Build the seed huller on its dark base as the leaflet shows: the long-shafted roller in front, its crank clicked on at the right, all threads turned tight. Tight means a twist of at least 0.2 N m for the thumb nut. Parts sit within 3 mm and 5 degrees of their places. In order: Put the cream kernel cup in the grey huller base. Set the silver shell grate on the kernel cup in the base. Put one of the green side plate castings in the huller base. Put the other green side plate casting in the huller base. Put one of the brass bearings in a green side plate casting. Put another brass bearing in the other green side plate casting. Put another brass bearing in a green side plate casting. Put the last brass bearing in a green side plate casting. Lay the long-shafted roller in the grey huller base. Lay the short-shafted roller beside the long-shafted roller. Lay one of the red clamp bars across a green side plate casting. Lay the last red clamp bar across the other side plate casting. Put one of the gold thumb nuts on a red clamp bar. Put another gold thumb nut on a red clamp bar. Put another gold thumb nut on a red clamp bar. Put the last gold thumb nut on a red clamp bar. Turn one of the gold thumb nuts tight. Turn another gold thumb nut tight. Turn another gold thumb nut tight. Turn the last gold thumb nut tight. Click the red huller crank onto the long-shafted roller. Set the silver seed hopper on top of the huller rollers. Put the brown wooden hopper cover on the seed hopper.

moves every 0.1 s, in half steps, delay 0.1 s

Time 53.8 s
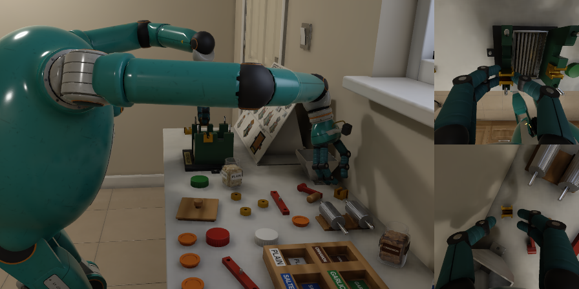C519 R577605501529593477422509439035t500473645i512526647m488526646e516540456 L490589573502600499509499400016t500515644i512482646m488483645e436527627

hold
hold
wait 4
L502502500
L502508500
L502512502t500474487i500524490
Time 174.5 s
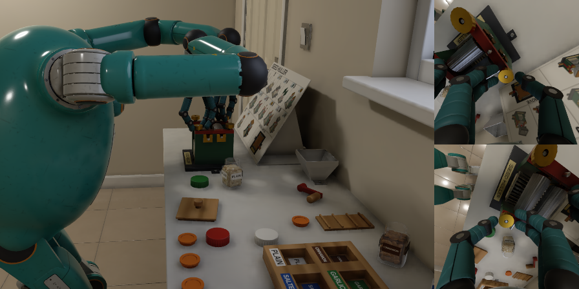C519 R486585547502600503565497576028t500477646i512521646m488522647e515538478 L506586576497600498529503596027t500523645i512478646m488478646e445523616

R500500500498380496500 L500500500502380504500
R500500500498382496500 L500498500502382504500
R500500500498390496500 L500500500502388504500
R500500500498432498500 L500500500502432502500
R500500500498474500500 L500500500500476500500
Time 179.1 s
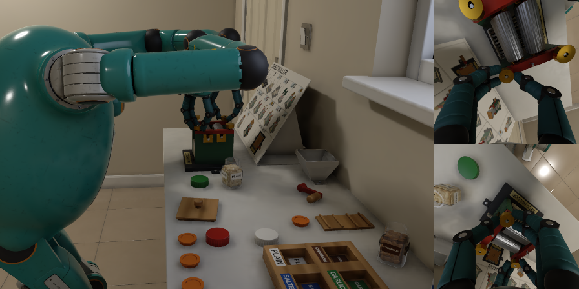C519 R486585547502600503415500552019t500480645i512517646m488516646e515534478 L506586576497600497401498514021t500521645i512483646m488483646e445532618

R498500500498382498500 L500500500502382504500t500501500m500497500
R500502500498380498500i500502500m500503500 L500500500502380504500i500498501m500497501
R500502500498382496500t500499500i500502500e500498500 L500500500502382504500i500498501m500497501
R500500500498382496500m500503500 L500500500502382504500i500498501
R500498498498380496500t500499500 L500500500504380504500i500498500m500498500
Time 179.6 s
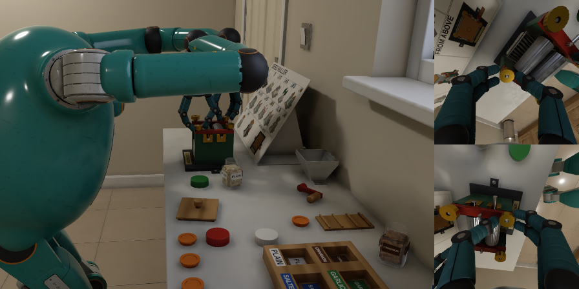C519 R486585547501600503415503447025t500478646i512521646m488520646e515535478 L506586575497600497443496418026t500523645i512480646m488480646e445531617

R500500498498380496500t500499500i500501500 L500500500504380504500
R500500500498382496500 L500500500502382504500m500499500
R500500500498382496500 L500500500502382504500
R500500500498382496500 L500498500502382504500e498486500
R500500500498382496500 L500498500502382504500
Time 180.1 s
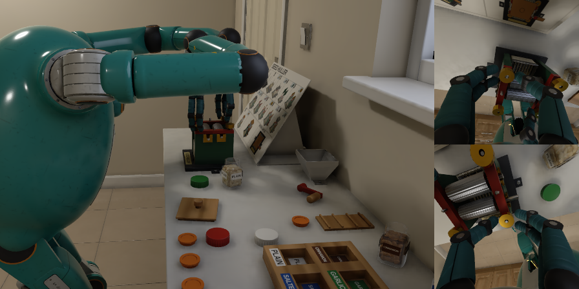C519 R486585547501600503511503401027t500477646i512522646m488522646e515536478 L506586575497600497549499413027t500523645i512478646m488478646e445529617

R500500500498382496500 L500500500504382504500
R500500500498382496500 L500500500504382504500
R500500500498382496500 L500500500502382504500
R500500500498382496500 L500500500502382504500
R500500500496380496500 L500500500504382504500
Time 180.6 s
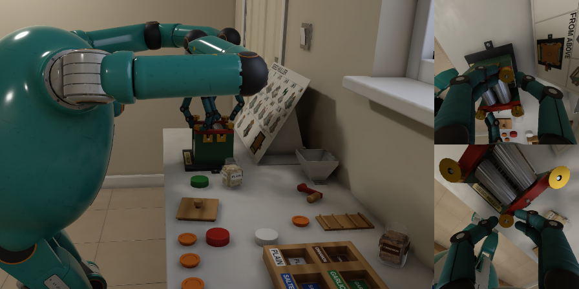C519 R486585547502600503594499465027t500477646i512522646m488522646e515537478 L506586575497600497600503505027t500523645i512478646m488478646e445527617

R500500500496380496500 L500500500504382504500
R500500500498382498500 L500500500502380504500
R500500500498382498500e500496498 L500498500502380504500
R500498500498382496500 L500498500502382504500
R500498500498382496500 L500500500502382504500e500482496
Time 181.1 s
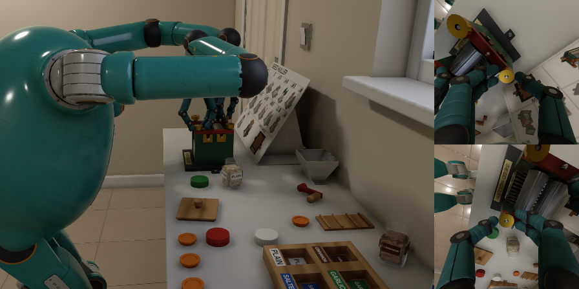C519 R486585547502600503573497569027t500477646i512522646m488522646e515537478 L506586575497600497540504592027t500523645i512478646m488478646e445524617

R500502500498380498500 L500502500502380504500
R500500500498380498500 L500498500504380504500
R500500500498390496500 L500500500502390504500
R500500500498430496500 L500500500502430502500
R500500500498474498500
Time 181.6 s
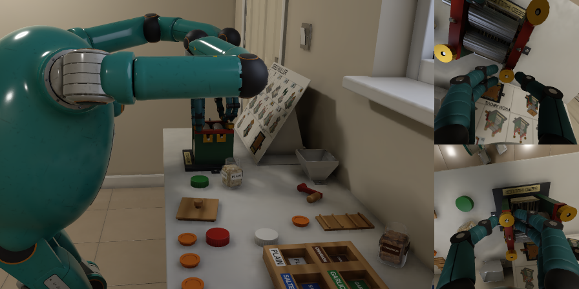C519 R486585547502600503474498597027t500477646i512522646m488522646e515538478 L506586576497600497438500578027t500523645i512478646m488478646e444521616

R500498502500496500500 L500500500500496500500
hold
R500500500
Rt500501499 Lt500499500
R500502498t500501500 L500500498t500500501
R500504498t500504500i500497500m500497500 L500502498t500496500i500504500m500504500
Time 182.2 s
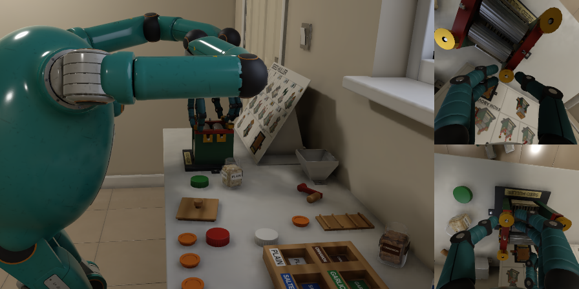C519 R486585547502600503472498596027t500478645i512522646m488522646e515538478 L506586576497600497436500577027t500522646i512478646m488478646e444521616

Ri500496500m500496500 Lt500495500
Rt500504500 Li500504500m500504500
Rt500499500i500496500m500496500 Lt500496499i500501500m500501500
Rt500507498i500496499m500497499 Lt500489496i500506498m500506498
Rt500515494i500491497m500491497 Lt500483493i500511496m500511496
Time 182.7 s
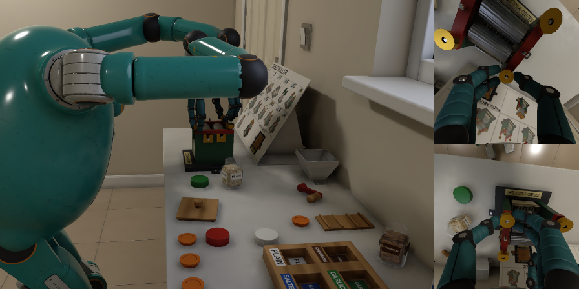C519 R486586547502600503472498596020t500480646i512517646m488518646e515538478 L506586576497600497437500577020t500519646i512482646m488482646e444521616

R500500500500508500500t500520491i500488495m500487495 L502500498500508500500t500483493
R500498502502548502500i500488495 L502498498498550498500t500483493i500510497m500512496
R500498502502594502500t500520491i500486494m500485494 L502498498498594496500i500509497m500511496
R500498502502616504500i500487495m500487495 L502498498498616496500t500484493i500508497
R500498502502618504500t500519492 L502498498496620496500t500485494m500509497
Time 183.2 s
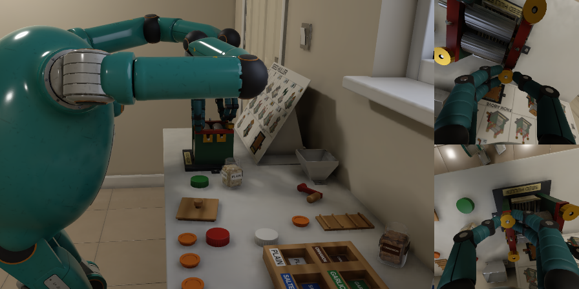C519 R485586547502600502529497596014t500483644i512515645m488515645e515539478 L506586576497600498488502599015t500517645i512485645m488484646e445523616

R500498502504620502500 L502498498496622496500t500486494i500507497
R500498502504620502500e500490500 L500498498496620496500t500486495i500507498m500508498
R502498502504622504500t500518493i500489496m500489496 L500498498498620496500t500487495m500508497
R502498502502622504500 L500498498498622496500i500507498
R502498500502620504500 L498498498498620496500t500488496i500506498m500508497
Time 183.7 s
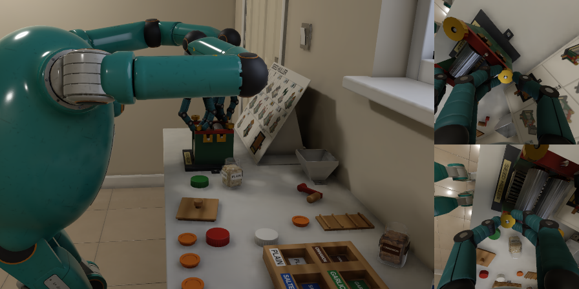C519 R485586547501600503596498527014t500483645i512515645m488515645e515538478 L507586576498600497578503563015t500517645i512485646m488484646e445526617

R504498500502620502500t500516493i500490496m500490496 L498498498496620496500t500489496
R504498500502620502500t500515494i500491497m500491497 L498500498496620496500t500489496i500505498m500507498
R504498500502620502500t500514494i500492497m500492497 L498500500498622496500t500490496i500504498m500506498
R504498498502620502500t500513495 L498498500498620496500i500504499m500505498
R502498498502620504500i500493497m500493498e500490496 L498498500498620498500t500491497i500503499e500500500
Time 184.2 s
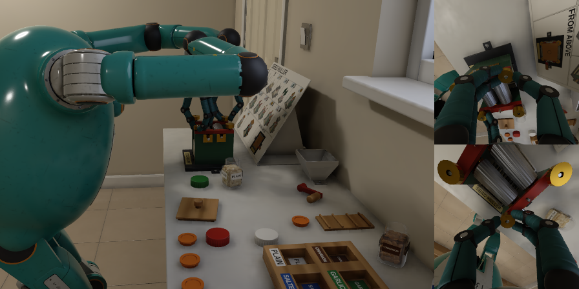C519 R485586547502600503567501426015t500483645i512515646m488515645e515537478 L507586575498600497591501458016t500518645i512485645m488484646e445529617

R502498498502620504500t500512495 L498500502498620496500i500504499
R502498498502620502500i500494498m500494498 L498498502498620496500t500490496
R502498498502620502500 L498498502498618496500
R500498498502620504500 L500500502498620496500
R500498496502620504500 L500498502498620496500
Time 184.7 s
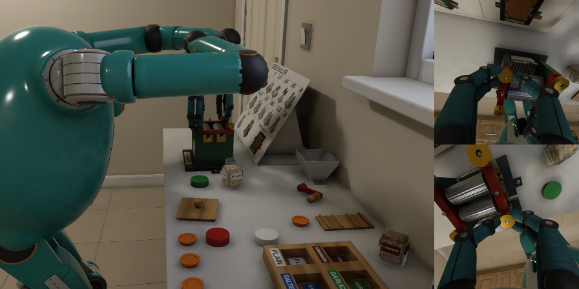C519 R486586547502600503463504407015t500483645i512515645m488516646e515536478 L506586575498600497502497400016t500518646i512485646m488484646e445530617

R500498498502620504500 L498498502498620496500
R498498498502622504500 L498498504498620496500
R496498498502612504500t500508497i500497499m500495498 L500500504498610496500t500492497i500503499m500504499
R496498500500568502500t500503499i500499499m500498499 L502500502498568498500t500498500i500501500m500501500
R496498504500520502500t500499500i500502500m500499500 Lt500501500i500499500m500498500
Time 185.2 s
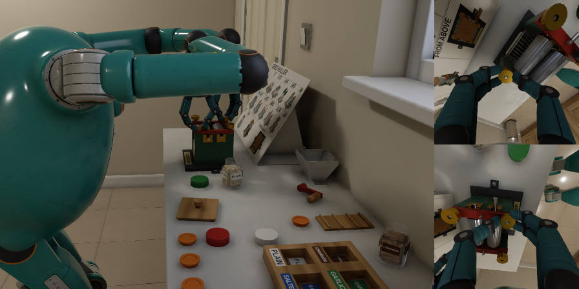C519 R486586546502600503401502486015t500483645i512512645m488518646e515536477 L506586575497600497415496448016t500518645i512484646m488485646e445532618

R497498506500488500500t500498500i500504501m500501500 L502500502500488500500t500502500i500498500m500496500
R498500504500470500500t500497500i500506501m500502500 L502500500502470500500t500503499i500497499m500495500
R498500504500462500500t500497500i500505500m500503500 L500500500502462500500t500503500i500496500m500495501
R498500502500460500500m500502500e500494500 L500500500500460502500m500497500
R500500500500460498500 L500498502500462502500t500502500m500498500
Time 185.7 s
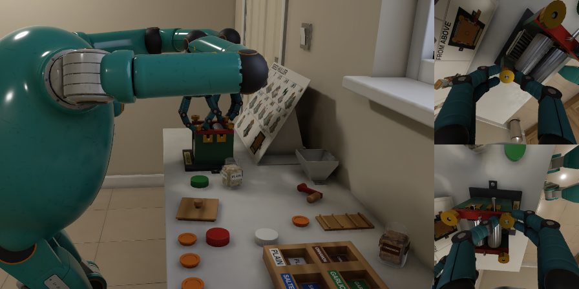C519 R485586547501600503405502468023t500478646i512518645m488520646e515535478 L506586575498600497426496433025t500522646i512481646m488480646e445532617

R502500498498456498500i500502501m500501500 L500498500502456502500i500498501m500499500
R502500498498428498500t500499500i500503501 L500500500502428502500i500498501
R500500500498400498500m500502500 L500502500502400502500e498488500
R500500500498388496500 L500500500502388504500
R500500500498390496500t500505500i500497501m500497501 L500498500502390504500t500496500i500504500m500503501
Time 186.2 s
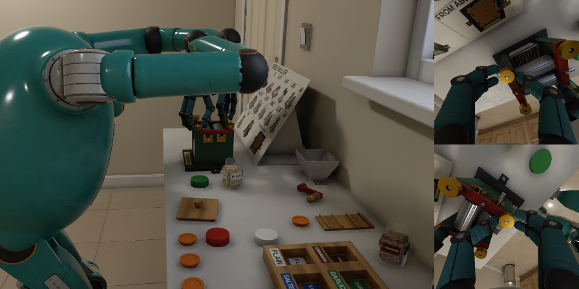C519 R486586547501600503446503416027t500477646i512521646m488522646e515536478 L506586576498600497484497401028t500524645i512479647m488478646e445530617

R500500500498430498500 L498500500502430502500t500495500i500505500m500504501
Rt500505500i500495500m500496500 L500500500t500495500i500505500m500504500
Rt500500499i500494500m500494500 Lt500500499i500505500m500506500
Rt500499500i500494500m500494500 Lt500501500i500505500m500506500
Ri500495500m500495500 Li500501500m500505500
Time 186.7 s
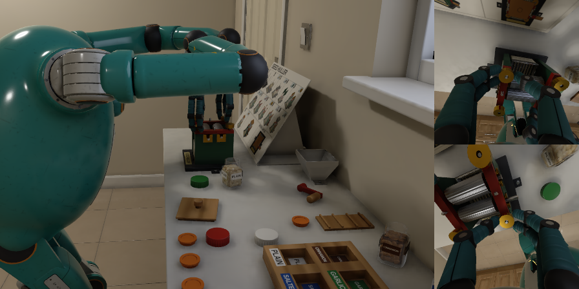C519 R486586547502600502485503401019t500480646i512516647m488517647e515536478 L506586575498600497525498403020t500521645i512484647m488484647e445529617

Ri500494500m500500499 Lt500495498i500504498m500504498
R500500500t500512496i500491496m500491496 Lt500482493i500513495m500512495
Rt500523490i500483492m500482492 Lt500472486i500521490m500520490
Rt500525488i500482491m500481492 Lt500470484i500523489m500523489
R500500500500504500500t500521490i500484492m500484493 L500498500500504500500i500523489
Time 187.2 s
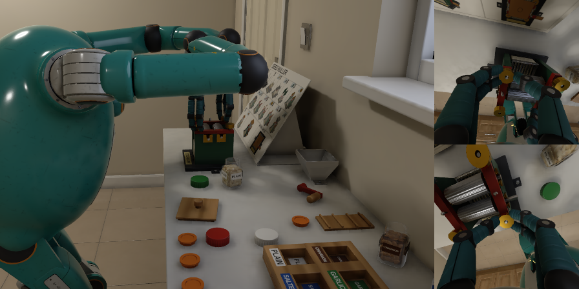C519 R486586547502600502485503401014t500481645i512512646m488513646e515536478 L506586575497600497525498403015t500519644i512486646m488486646e445530617

R500498500502530500500t500522490i500483492m500484493 L500498500498530500500t500471485
R500498500502558502500 L500498500498556498500
R500498500502570502500t500523490i500483492m500482493 L500498500498570496500
R498498500502572502500t500526487i500481491m500479491 L500498502498574496500
R498500500502574502500t500528485i500479490m500477489 L502498502498574498500
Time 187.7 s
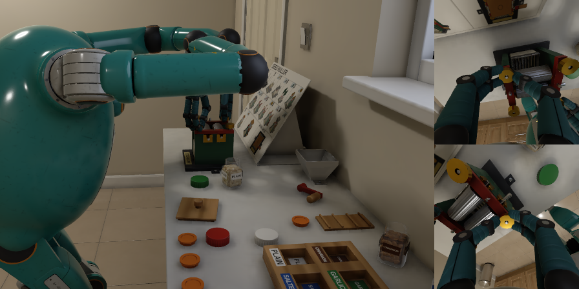C519 R486586547502600503435503424013t500482645i512511646m488514646e515536478 L506586575497600497470497405013t500518644i512486646m488489645e445531618

R498500500502570502500t500530484i500478489m500475488 L502498500498568498500
R498498502500544502500i500479489 L504498500498544498500i500525488m500518491
R496498504i500482491 Lm500516492
Li500527487m500513493
hold
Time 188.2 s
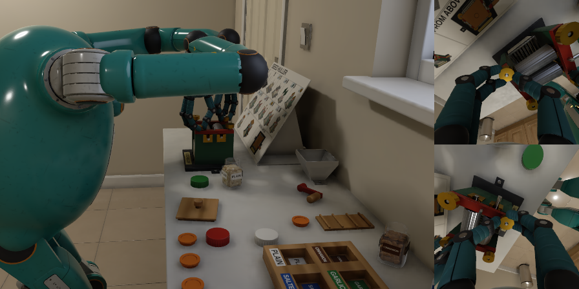C519 R486586546502600502418503443011t500482645i512507645m488515646e515536478 L505587576497600498447496416011t500517644i512485646m488493645e445531618

R500500500500500500500 L500500500500500500500
Ri500485492m500473487
hold
L502500500
R500500500500500500500 L500500500i500528487m500511494
Ri500487493
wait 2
Rt500527485i500488494m500473487 Lt500474487i500527487m500510495
R498500504502492500500t500514494i500494497m500486495 L504498498500494500500t500487495i500514495m500505498
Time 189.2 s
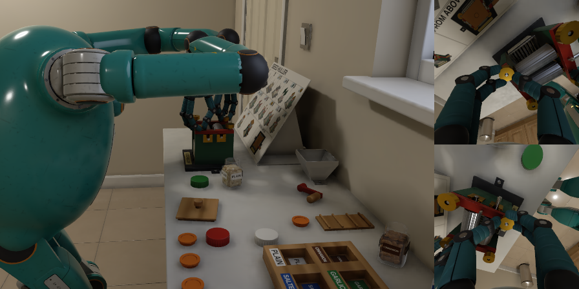C519 R486586546501600502417502444010t500483645i512506645m488515646e515536477 L505587576497600498447496416011t500517644i512484646m488493644e445531618

R495498507502486500500t500499500i500501500m500500501 L508498497500486500500t500501500i500500501m500499500
R495498507502484500500t500498500i500501500m500501500 L508498497500484498500t500501500i500499500m500499500
R497498506500484500500t500498500i500502500m500503500 L508498497498486498500t500502500i500497500m500498500
R497500506500490500500t500498500i500503500m500504500 L506498497498490500500t500502499i500496499m500497499
Rt500494500i500512500m500507500 Lt500505500i500493500m500488500
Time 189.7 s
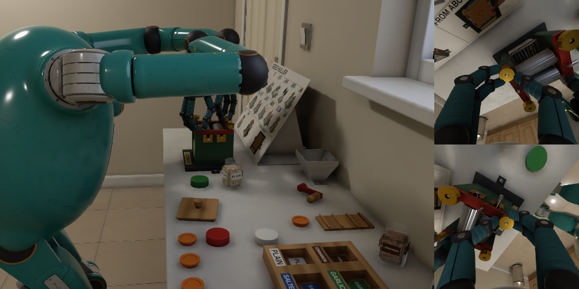C519 R486586546501600502424502434017t500479645i512510646m488518647e515536478 L506586576497600497456496410018t500521645i512482647m488490645e445531618

Rt500493500i500516500 Lt500507500m500485501
R496498502t500496500i500517500 Lt500506501m500485501
Rt500501501i500509501 Lt500501501i500499500m500492501
Ri500501501 Lt500498501m500499501
Rt500504500i500497501m500498500 Lt500496501i500502500m500503501
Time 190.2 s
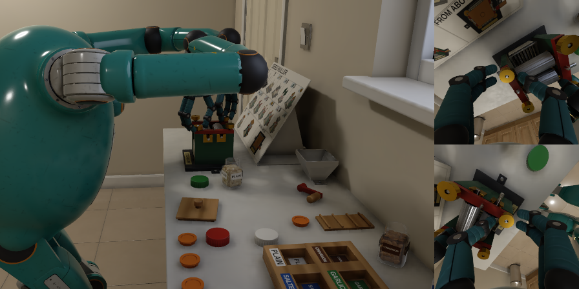C519 R485586547501600502425503434034t500474646i512527646m488524647e515536478 L506586576497600497457496410035t500527645i512476647m488474646e445531617

Ri500496501 Lt500496500m500504500
Rt500503499i500499500m500498499 Lt500493498i500506499m500505499
Rt500508498i500496499m500494498 Lt500499500i500501500m500502500
Rt500505500i500494500m500495500 Lt500492498i500506499m500506499
Rt500499500i500495500 Lt500483494i500512496m500513496
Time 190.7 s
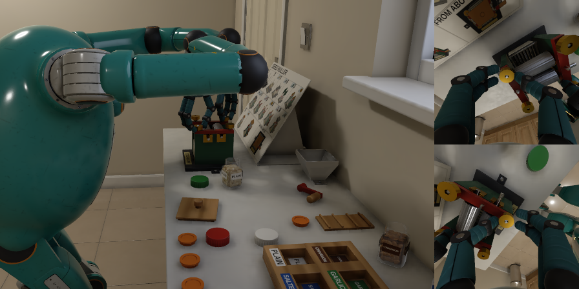C519 R486586547501600502425503434024t500480645i512522646m488520646e515536478 L506586575497600497457496410025t500522645i512480646m488479646e445531617

Ri500496501m500497501 L500500500t500472487i500521492m500521492
Rt500498500i500495500m500495500 Lt500472485i500519491m500519491
R500500502i500495500m500495500 L502500502t500472485i500520492m500520492
Ri500494500m500495500 Lt500472485
Ri500499500m500499500 Li500520492m500520492
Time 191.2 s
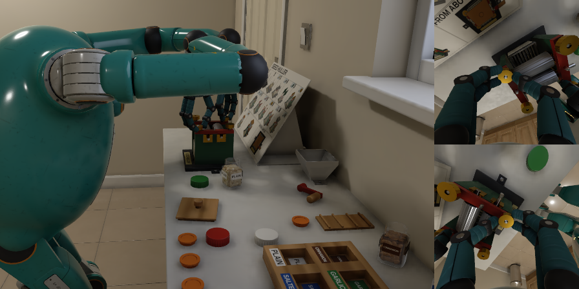C519 R485586547501600502425503434020t500477645i512516647m488515647e515536478 L506586575497600497457496410015t500517644i512485645m488484645e445531617

Rt500512496i500491496m500490496
Rt500523490i500482491m500482491
Rt500530485i500476488m500476488
R500498502502512500500t500528486 L500500502500512498500
R500498500502532500500t500528486m500476489 L500500502500534498500
R500498500502548500500 L502500504500550498500
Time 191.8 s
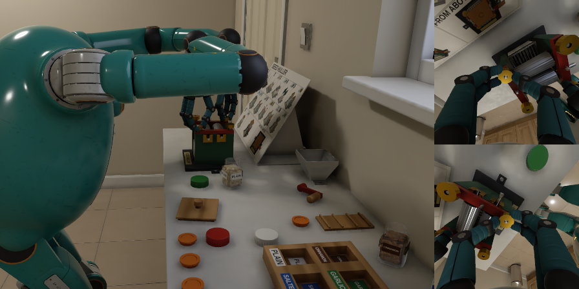C519 R485586547502600503421503439015t500481644i512513646m488513646e515536478 L506586575498600497452496412015t500517644i512485645m488484645e445531617

R500498502500554502500m500475488 L502500504498554498500
R500498504502546502500 L502500502498546498500
R500498504502532500500i500481491m500474487 L502500502498532500500i500522490m500517492
R500498502500522500500 L504500500500524500500
R500498504500518500500 L504498500500520500500
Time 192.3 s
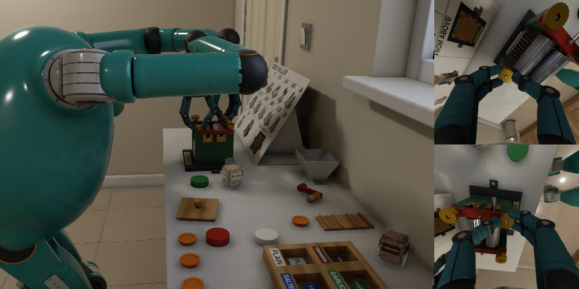C519 R485586547502600503404502473013t500482644i512510645m488514647e515536478 L506586575497600497422496437013t500517644i512485646m488488644e445532617

R500498504502518500500 L504498500498520498500m500515494
R500498504502518500500 L504498500498520498500
R500498504500518502500 L504498500500518498500
R500498504500518502500 L504498498500518500500
R500500500500500500500 L500500500500500500500
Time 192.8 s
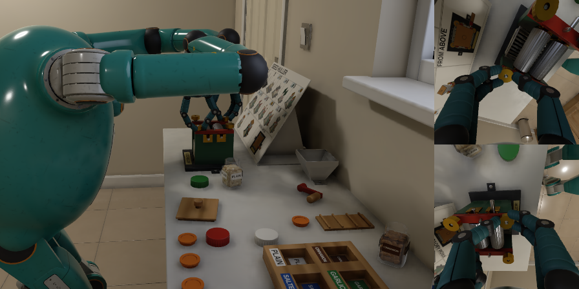C519 R485586547501600502401502489012t500482644i512509645m488514647e515536478 L506586576497600498413497450013t500517644i512485646m488488644e445532618

Ri500484492m500473486
hold
hold
hold
R500500502500494500500t500525488i500485493m500476488 L502500502500494500500t500475487i500520491m500513494
R500500502500482500500t500512495i500493497m500489495 L502500502500482500500t500488496i500509497m500506498
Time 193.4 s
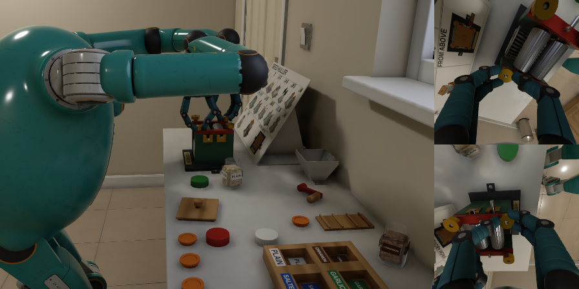C519 R485586547501600502401502486012t500482644i512509645m488514647e515536478 L506586576498600498415497448013t500516644i512485646m488488644e445532618

R500500502500452498500t500499500i500501500m500501500 L502500500500452502500t500501500i500499500m500499500
R500500502498428498500t500498500i500501500m500502500 L502500500502428502500t500502500i500498500m500499500
R500500500498446498500t500497500i500502500m500503500 L500502502502446502500t500502500i500497500m500498500
Rt500497500i500502500m500503500 Lt500502500i500497500m500497500
Rt500494500i500510500m500508500 Lt500504500i500495501m500493501
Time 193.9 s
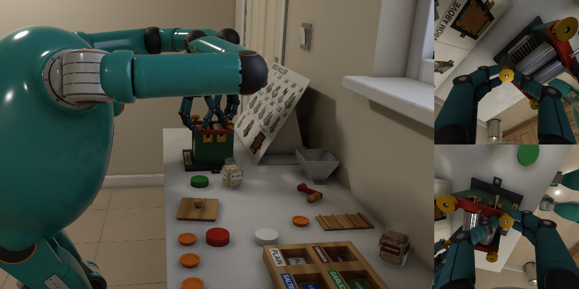C519 R485586547502600502415503448020t500478645i512514646m488517647e515536478 L506586576497600498442497418020t500521645i512482646m488485645e445532618

Rt500494501i500512500 Lt500505500m500493501
Rt500497501i500509500m500505500 Lt500502500i500499500m500496501
Rt500501501 L502498498t500499501
Ri500500501 L502498496t500501501i500501500m500499501
Rt500502500 L502498496500498500500t500496500i500504500m500504500
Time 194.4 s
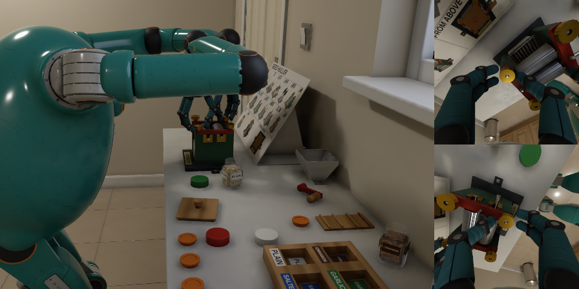C519 R486586547502600502415503448033t500474646i512524646m488524647e515536478 L506586576497600498442497419028t500524645i512479646m488479646e445532617

Lt500495500
Li500504500m500505500
Lt500495500i500504500m500504500
Lt500500499i500504500m500504500
Li500505500m500499500
Lt500491497i500505498m500505498
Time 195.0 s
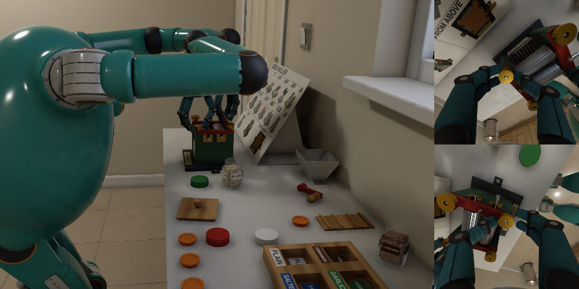C519 R486586547502600502415503448032t500475646i512524647m488524647e515536478 L506586575498600498443497418019t500520645i512485647m488483646e445531617

L500500500t500479492i500512495m500514495
Lt500476490i500515493m500517493
hold
L500500502500514500500i500515493
L500498502498536500500
L500498502498550498500t500475488i500517492m500518492
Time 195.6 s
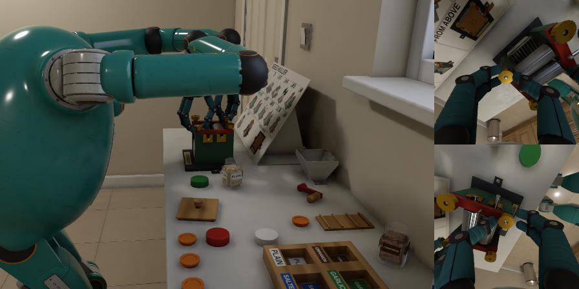C519 R485586547502600502415503448032t500475646i512524647m488524647e515536478 L506586575497600497433496426015t500518645i512485646m488485646e445532617

L500498502498552498500t500473486i500520491m500520491
L502498500498554498500t500470484i500522490m500521491
L502498500500554498500t500471484m500519491
L502498498500554498500m500518492
L504498498498554498500
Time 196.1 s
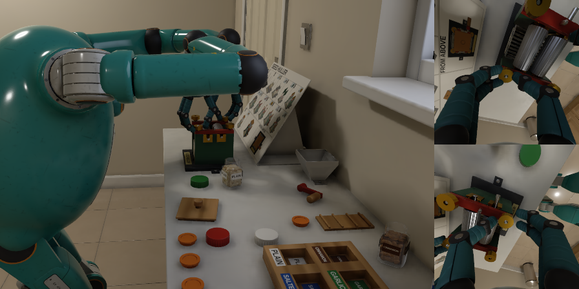C519 R485586547502600502415503448032t500475646i512524647m488524647e515536478 L506586576497600498406497466013t500517645i512485646m488488645e445532617

L504498498498540498500
L500500500500500500500
hold
hold
hold
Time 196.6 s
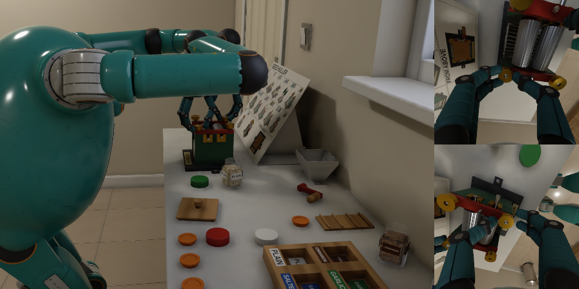C519 R485586547502600502415503448032t500475646i512524647m488524647e515536478 L506586576497600498403497475013t500517645i512485646m488488645e445533617

hold
R500500500500498500500i500501500 L502500500500500500500t500472486m500516493
R500500500500486500500t500496500i500504500m500504500 L502500498500488500500t500486494i500511496m500508497
R500498500500472500500 L502498498500472502500t500501500i500500501m500500501
R502486498498458498500 L502488498502450502500t500502500i500498500m500499500
R504474498496444496500 L500476498506428503500t500502500i500497500m500498500
R506468495494426497500 L496466502506408501500t500502500i500496500m500497499
